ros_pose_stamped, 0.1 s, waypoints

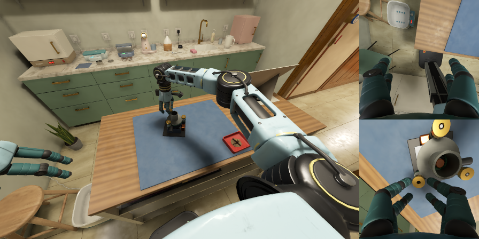R 612 -220 118, 0 0 -100, -76 65 0, 29, tips 19 -22 131, 19 23 131, -19 22 131, -19 -22 131. L 352 213 296, 0 0 -100, 0 -100 0, 112, tips 19 66 131, 19 -66 131, -19 -66 131, -19 66 131. Base. Head -28 47. Camera 125 -37 579, 60 -33 -73, -47 -88 0
right_pose: {position: {x: 0.6119, y: -0.2203, z: 0.1181}, orientation: {x: 0.416, y: -0.909, z: 0.002, w: 0.001}}
right_gripper: {position: 0.0285}
right_thumb: {thumb_x: 0.0188, thumb_y: -0.0221, thumb_z: 0.1311}
right_index: {index_x: 0.0186, index_y: 0.0227, index_z: 0.1306}
right_middle: {middle_x: -0.0186, middle_y: 0.0216, middle_z: 0.1311}
right_ring: {ring_x: -0.0186, ring_y: -0.0217, ring_z: 0.1312}
left_pose: {position: {x: 0.3522, y: 0.2134, z: 0.2956}, orientation: {x: 1.000, y: 0.000, z: -0.001, w: 0.000}}
left_gripper: {position: 0.1117}
left_thumb: {thumb_x: 0.0186, thumb_y: 0.0661, thumb_z: 0.1310}
left_index: {index_x: 0.0186, index_y: -0.0661, index_z: 0.1311}
left_middle: {middle_x: -0.0186, middle_y: -0.0661, middle_z: 0.1311}
left_ring: {ring_x: -0.0186, ring_y: 0.0661, ring_z: 0.1310}
base: {forward: 0.0000, left: 0.0000, turn_left: 0.000}
head: {pan: -0.494, tilt: 0.812}

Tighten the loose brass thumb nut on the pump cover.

right_pose: {position: {x: 0.6119, y: -0.2202, z: 0.1181}, orientation: {x: 0.446, y: -0.895, z: 0.002, w: 0.001}}
right_gripper: {position: 0.0289}
right_thumb: {thumb_x: 0.0188, thumb_y: -0.0215, thumb_z: 0.1312}
right_index: {index_x: 0.0186, index_y: 0.0225, index_z: 0.1311}
right_middle: {middle_x: -0.0186, middle_y: 0.0210, middle_z: 0.1305}
right_ring: {ring_x: -0.0186, ring_y: -0.0221, ring_z: 0.1314}
left_pose: {position: {x: 0.3522, y: 0.2132, z: 0.2956}, orientation: {x: 1.000, y: 0.000, z: -0.001, w: 0.000}}
base: {forward: -0.0003, left: -0.0004, turn_left: 0.000}
head: {pan: -0.491, tilt: 0.812}
